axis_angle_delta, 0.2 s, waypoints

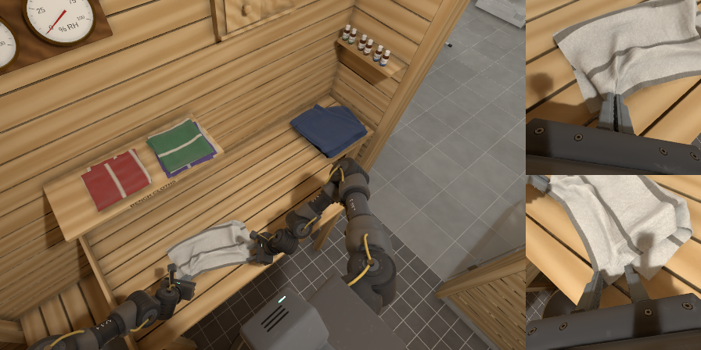R 412 -176 26, 42 41 -81, 70 -72 0, 36. L 496 64 28, 35 -44 -83, -79 -62 0, 3. Base. Camera 122 47 1189, 39 -37 -85, -66 -75 2

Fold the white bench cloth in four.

right position: -0.4 -0.5 1.9; rotation: 0.17 -0.42 -0.89 0.1
left position: 0.0 0.0 0.0; gripper: 0.0
base: 0.0 0.0 0.0
